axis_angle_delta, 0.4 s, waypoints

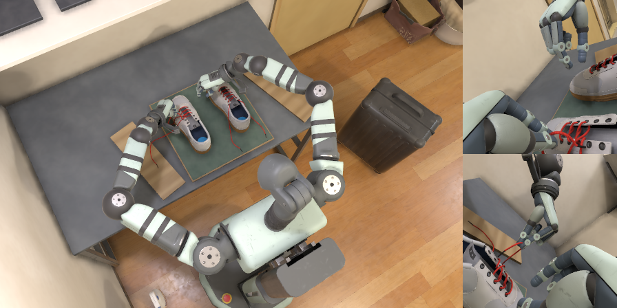R 602 -71 938, 4 30 -95, 27 91 30, 9, tips 13 24 105, 13 54 105, 5 37 62, -8 34 56. L 598 52 912, -3 -38 -92, -82 54 -20, 0, tips 12 -36 106, 14 -43 106, 5 -37 56, -8 -35 50. Base. Camera -30 280 2260, 27 -23 -94, -51 -86 6

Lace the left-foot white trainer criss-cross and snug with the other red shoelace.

right position: 0.0 0.0 0.0; gripper: 0.9; thumb: 0.0 -0.1 0.0; index: 0.0 0.0 0.0; middle: 0.0 0.0 0.0; ring: 0.0 0.0 0.0
left position: -0.1 -0.4 -0.1; thumb: 0.1 -1.0 -0.3; index: 0.1 0.9 -0.3; middle: 0.0 0.0 0.0; ring: 0.0 0.0 0.0
